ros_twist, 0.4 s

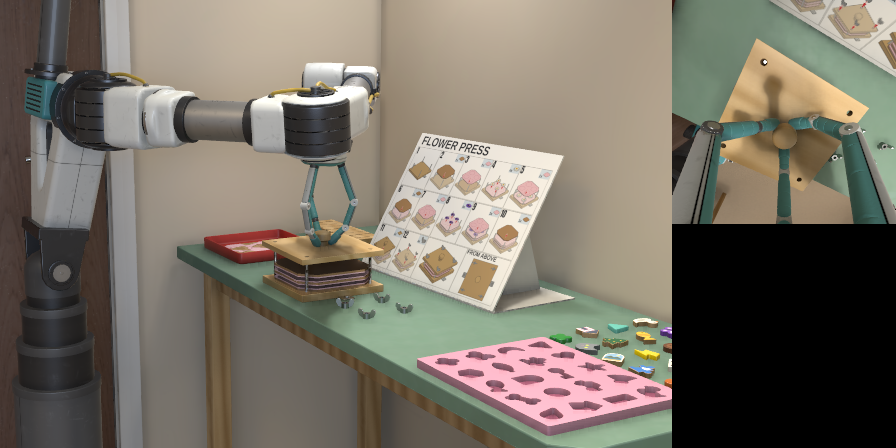R 462 -210 91, 0 0 -100, -1 -100 0, 19, tips 0 -13 197, 11 7 197, -18 11 197. Base. Camera -489 -1997 518, 47 86 -19, 88 -48 0

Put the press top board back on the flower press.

twist: {linear: {x: -0.001, y: 0.000, z: -0.024}, angular: {x: 0.00, y: 0.00, z: 0.00}}
gripper: {position: 0.004}
thumb: {thumb_x: 0.000, thumb_y: -0.003, thumb_z: 0.001}
index: {index_x: 0.000, index_y: 0.003, index_z: 0.000}
middle: {middle_x: 0.003, middle_y: 0.001, middle_z: -0.003}
cmd_vel: {linear: {x: 0.000, y: 0.000}, angular: {z: 0.000}}
